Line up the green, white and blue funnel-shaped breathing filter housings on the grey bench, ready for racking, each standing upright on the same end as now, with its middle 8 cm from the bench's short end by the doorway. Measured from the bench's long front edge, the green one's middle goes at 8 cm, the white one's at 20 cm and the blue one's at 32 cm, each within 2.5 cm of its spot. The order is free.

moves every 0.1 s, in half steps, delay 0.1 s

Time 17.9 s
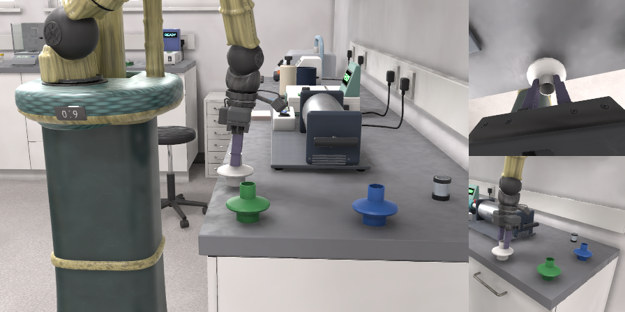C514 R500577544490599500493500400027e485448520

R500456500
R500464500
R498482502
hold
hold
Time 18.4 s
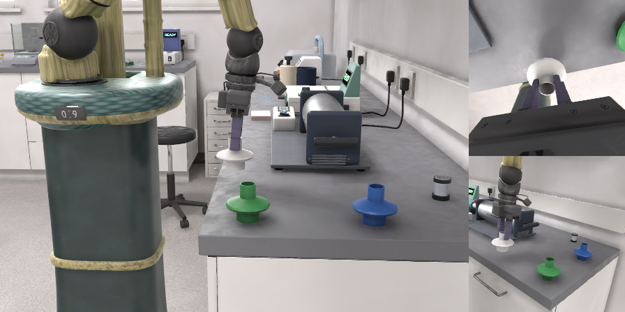C514 R500569544490599500493500400027e478442518

hold
R500500502
hold
R502500502
hold
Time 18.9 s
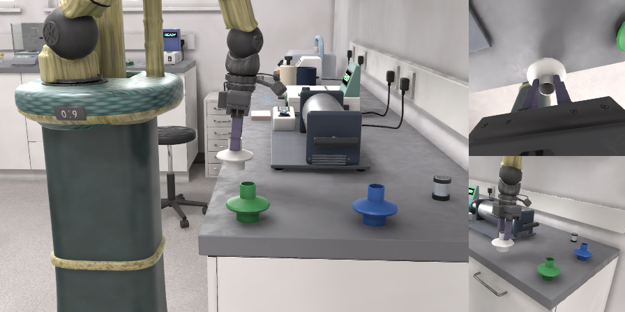C514 R500570544490599500493500400027e478442518

hold
hold
hold
R508500487
R518498473e493512469
R530498455
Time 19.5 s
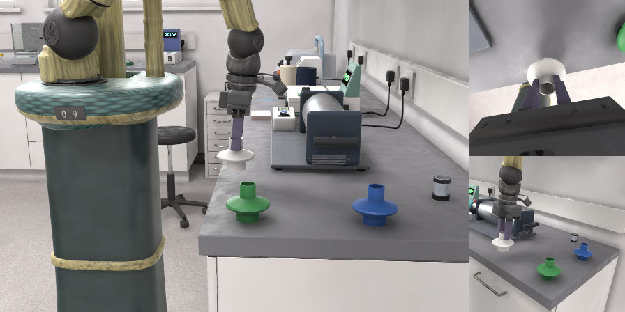C514 R501570543490599500494500400027e479443517

R539498440
R550498428
R557498423
R556500417
R555500411
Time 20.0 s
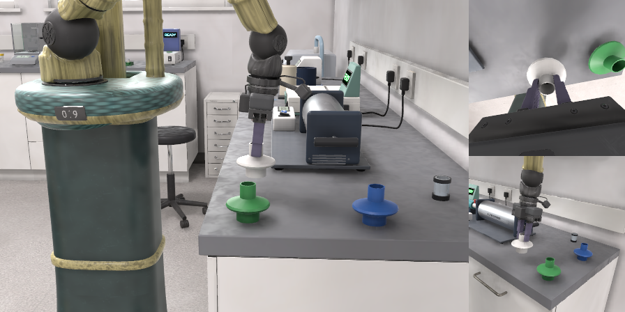C514 R513569528489599501494500400027e476449504

R555500411
R556500413
R554502417
R549506422
R543514433e508548474
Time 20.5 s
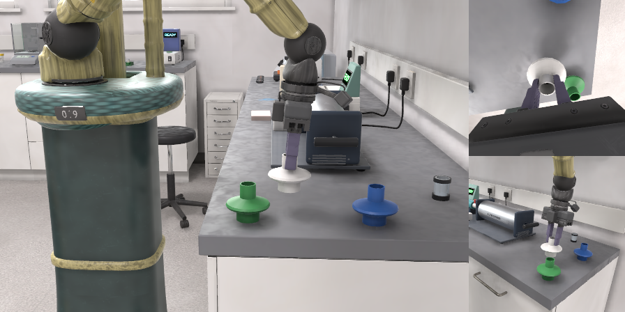C514 R528569504489599501493500400027e476460493

R534524446
R521532466
R512536488
R506530497
R502522500
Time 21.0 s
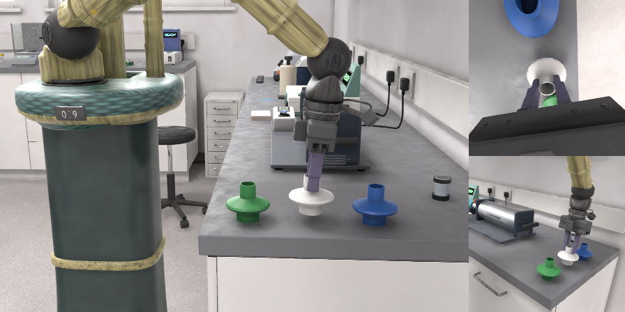C514 R536576491489599501493500400027e479471489

R502512502
R500506502500500500540
R500500500500500500540
R498498500500500500538
hold
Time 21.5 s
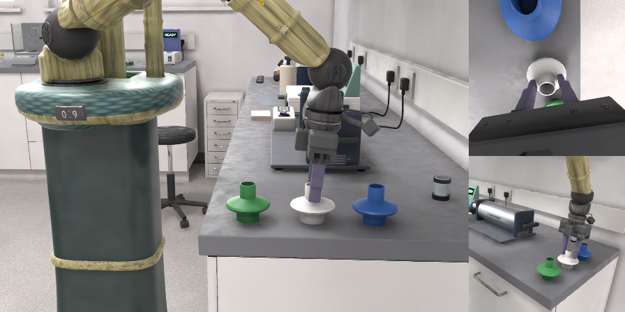C514 R536580491490599501494500400052e480474489

hold
hold
hold
hold
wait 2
R498498498
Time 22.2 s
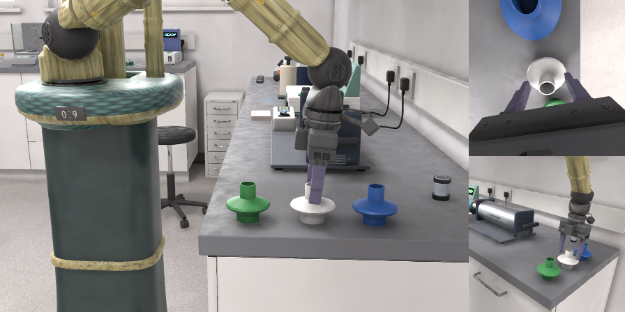C514 R536579491490599501494500400068e480473489

hold
hold
hold
R499500496
R497496496
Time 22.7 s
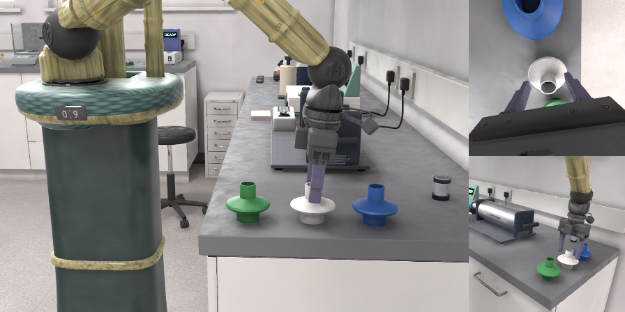C514 R536579492490599501494500400068e480473489

R498476498
R498450502
R495422505
R487406510e467438507
R474408516e459434508
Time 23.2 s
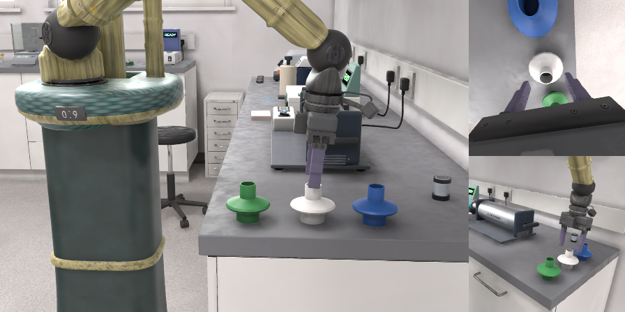C514 R535569491490599501494500400068e477466489

R465424523e459436512
R467446523
R476464518
R487482508
hold
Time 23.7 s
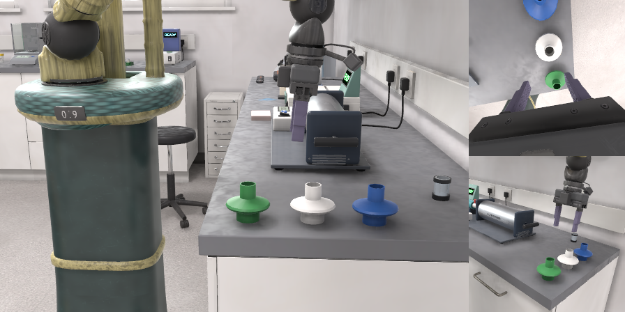C514 R528551496490599501494500400068e467451492

hold
R500500502
R500500500
hold
hold
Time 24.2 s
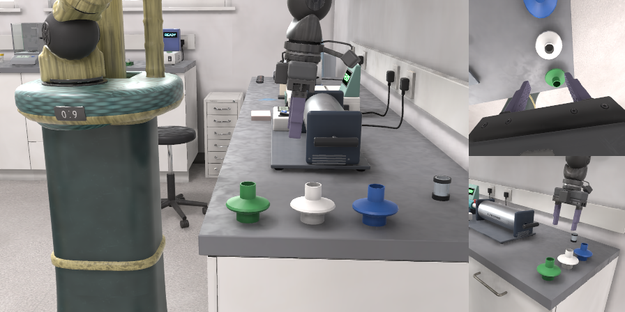C514 R527551496490599501493500400068e467451492

R500500502
hold
R500500500
hold
hold
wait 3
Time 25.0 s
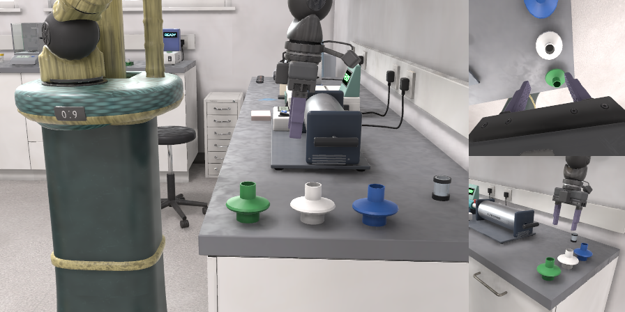C514 R527551497490599501494500400068e467451492

hold
hold
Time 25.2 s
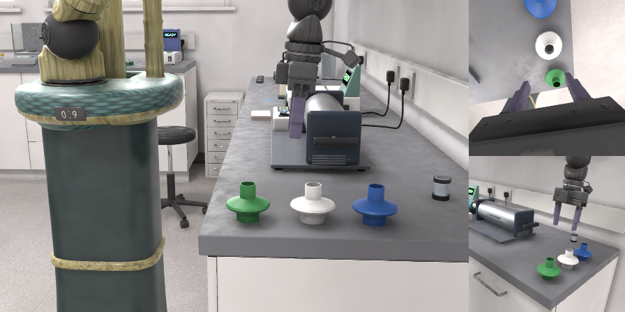C514 R527551496490599501494500400068e467451492

R500498502
R497500496
R497500494
hold
hold
hold
hold
R500500502
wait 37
R501498504
hold
hold
hold
hold
hold
hold
hold
hold
hold
hold
hold
hold
hold
hold
hold
hold
hold
R500500502
hold
hold
hold
hold
R501498504
hold
R497500494
hold
hold
hold
hold
hold
R500498502
hold
hold
hold
hold
hold
hold
hold
hold
hold
hold
hold
hold
hold
R501500504
hold
R500500500
R499500494
hold
hold
R498500500
hold
R500498500
hold
hold
R500500502
hold
R500500502
R500500500
R500500502
hold
hold
hold
hold
hold
hold
hold
hold
R501498504
R500500498
R497500494
hold
R500498500
hold
hold
hold
hold
hold
hold
hold
hold
hold
hold
hold
hold
hold
hold
hold
hold
R500500502
done
